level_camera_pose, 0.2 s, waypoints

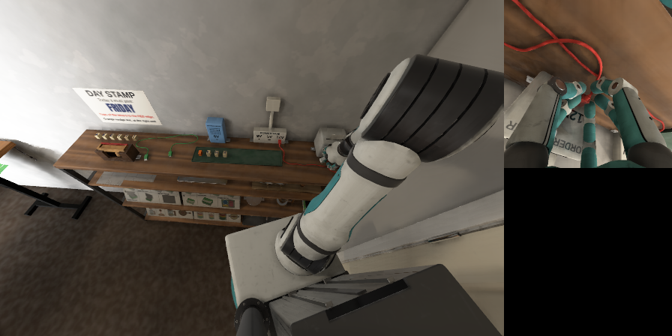R 373 646 501, 3 92 39, -93 -12 35, 20, tips 0 -18 146, 18 -6 147, 11 15 147, -8 16 146, -15 -9 146. Base. Camera 683, 0 82 57, 100 0 0
R593662375503592539407488535020t500500500i500500500m500500500r500500500l500500500 B500500500

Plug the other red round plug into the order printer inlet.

R594661377503592540407488535019i497501499r493482493l504520494
